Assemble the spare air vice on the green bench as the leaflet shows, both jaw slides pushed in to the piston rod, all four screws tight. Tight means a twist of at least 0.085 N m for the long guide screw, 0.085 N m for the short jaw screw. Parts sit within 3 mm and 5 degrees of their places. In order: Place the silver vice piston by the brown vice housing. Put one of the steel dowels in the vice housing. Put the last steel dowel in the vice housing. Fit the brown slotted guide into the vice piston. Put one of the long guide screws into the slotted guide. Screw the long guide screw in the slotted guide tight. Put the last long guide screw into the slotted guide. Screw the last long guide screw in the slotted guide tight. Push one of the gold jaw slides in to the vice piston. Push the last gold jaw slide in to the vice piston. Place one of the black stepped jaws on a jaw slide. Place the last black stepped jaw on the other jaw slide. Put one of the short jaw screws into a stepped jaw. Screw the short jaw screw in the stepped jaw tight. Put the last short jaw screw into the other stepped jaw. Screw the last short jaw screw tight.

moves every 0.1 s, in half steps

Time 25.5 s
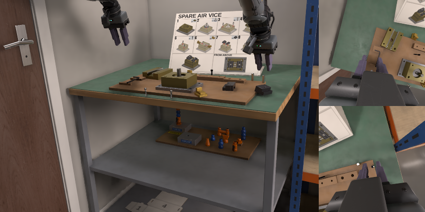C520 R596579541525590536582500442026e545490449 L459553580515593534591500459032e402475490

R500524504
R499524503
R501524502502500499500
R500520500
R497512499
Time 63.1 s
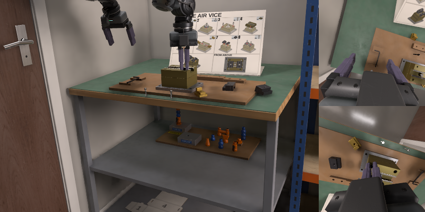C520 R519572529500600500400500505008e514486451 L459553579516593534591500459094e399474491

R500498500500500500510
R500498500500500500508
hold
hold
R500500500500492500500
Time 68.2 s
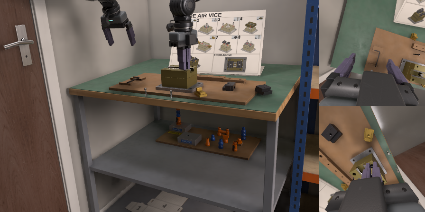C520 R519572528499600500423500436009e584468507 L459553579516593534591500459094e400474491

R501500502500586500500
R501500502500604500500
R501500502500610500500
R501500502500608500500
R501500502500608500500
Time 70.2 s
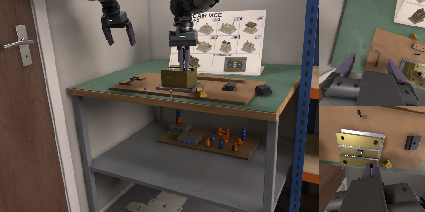C520 R519572529499600500595501468009e554490450 L459553579515593534591500459094e400474491

R500500500498608501500
R500500500499608498500
R500500500499608498500
R500500500498608501500
R500500500498606501500e465500495
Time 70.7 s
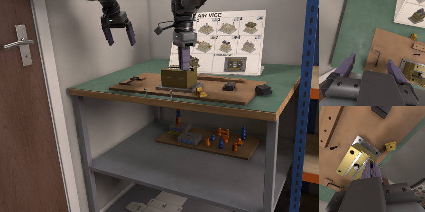C520 R519572529499600500521500402009e544490446 L459553579515593534591500459094e400474492

R500500500500608500500
R500500500500608500500
R500500500500608500500
R500500500500606500500
R500500500498606501500e443496513
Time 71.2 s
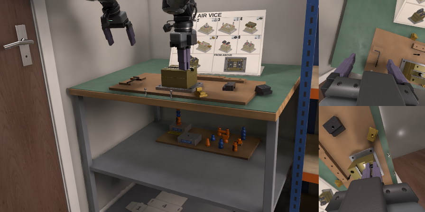C520 R519572529499600501427500432009e531489446 L459553579515593534591500459094e400474491

R500500500498608501500
R500500500500608500500
R500500500499600498500e429482521
R500500500497562499500
R500500500500520500500
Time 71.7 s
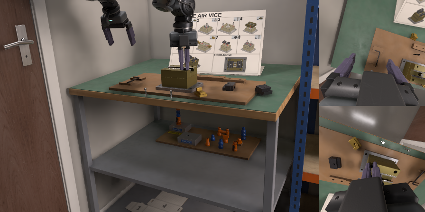C520 R519572529500600500400500505009e515486451 L459553579515593534591500459094e400474492

hold
hold
R500500500500498500510
R500500500500498500507
hold
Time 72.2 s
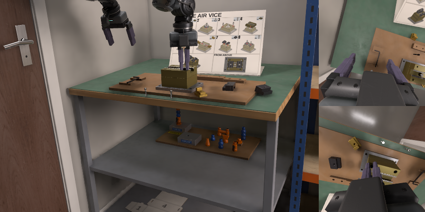C520 R519572529500600500400500505017e514486451 L459553579516593534591500459094e400474492

hold
R500500500500492500500
R500500500500454500500
R501500502500414500500e566518482
R503500501500396500500
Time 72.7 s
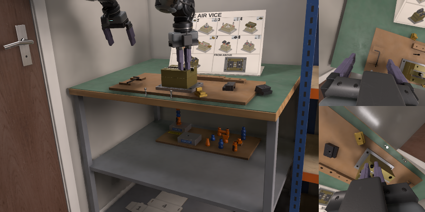C520 R519572529500600500408500461016e522488449 L459553579516593534591500459094e400474491

R500498500501390502500
R498498501501390502500
R500500500501392502500
R501500502501392502500
R498500501501392502500e549502497
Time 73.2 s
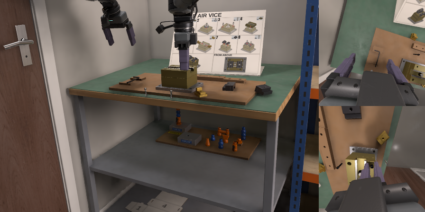C520 R519572529500600500487500401016e538490446 L459553579516593534591500459094e399474491

R498500501501392502500
R502500499501392502500
R500500500501392502500
R500500500500392500500
R500500500500392500500
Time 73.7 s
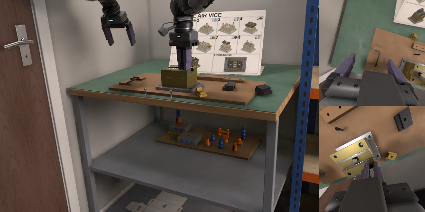C520 R519572529500600500579500439016e550490448 L459553579516593534591500459094e399474491

R498500501501394502500
R498500501501394502500
R500500500500392500500
R500500500500392500500e535498535
R500500500498392501500
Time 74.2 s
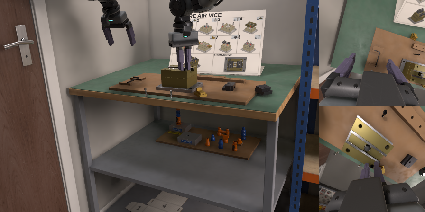C520 R519572528500600500596500526016e559489454 L459553579515593534591500459094e399474491

R501500502498392501500
R498500501500392500500
R500500500500392500500
R502500499500392500500
R500500500501394502500
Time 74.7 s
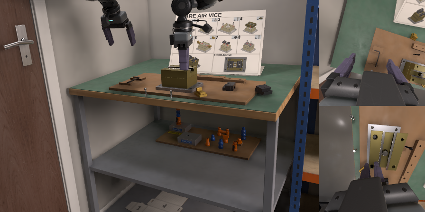C520 R519572529500600501516499599016e570487468 L459553579516593534591500459094e399474491

R500500500498392501500
R500500500498392501500
R499500503500392500500
R502500499500394500500
R500500500500392500500
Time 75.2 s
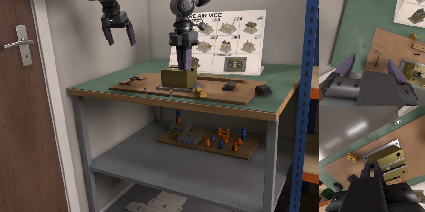C520 R519572528500600500423500564016e579481484 L459553579516593534591500459094e399474491

R498500501500392500500
R498500501500392500500
R500498500501392502500
R500498500499392503500
R500500500500392500500
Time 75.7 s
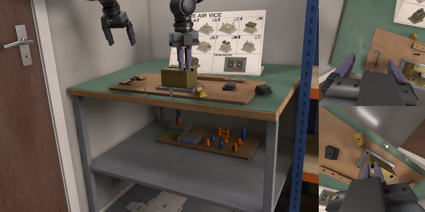C520 R519572528499600500406500467016e584472500 L459553579516593534591500459094e399474491

R499500503500400500500
R500500500500438500500
hold
R501500497
hold
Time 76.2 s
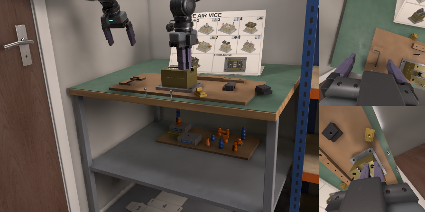C520 R519572528499600501425500434016e584468508 L459553579516593534591500459094e400474491

R500500500500500500485
hold
hold
hold
hold
R501500502
